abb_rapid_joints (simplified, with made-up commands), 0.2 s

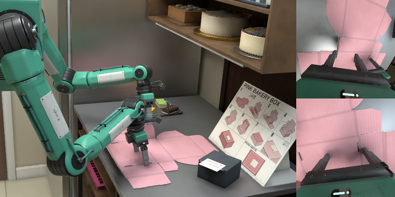R joints 19 5 -46 92 10 -92 39, 510 0 16, 21 3 -98, 13 -99 0, 110. L joints 24 24 -29 97 46 -93 40, 566 167 91, 8 -30 -95, 11 -94 31, 58. Torso joints 835. Base. Camera 175 -1440 794, 22 91 -34, 97 -22 5
T_ROB_R: MoveAbsJ [19.1,5.2,-45.9,92.2,9.8,-92.1,38.7], v10, fine, tool0;
T_ROB_R: g_MoveTo 109.7;
T_ROB_L: MoveAbsJ [24.0,23.8,-29.2,96.7,45.6,-92.8,39.7], v10, fine, tool0;
T_ROB_L: g_MoveTo 58.5;
Set_torso [835.5];
Set_base [0.0,0.0,0.0];

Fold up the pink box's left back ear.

T_ROB_R: MoveAbsJ [19.2,5.1,-46.3,90.8,9.8,-91.1,38.3], v40, fine, tool0;
T_ROB_R: g_MoveTo 110.0;
T_ROB_L: MoveAbsJ [24.7,20.0,-31.7,93.3,43.1,-90.3,40.7], v200, fine, tool0;
Set_torso [833.4];
Set_base [0.0,-0.1,-0.1];
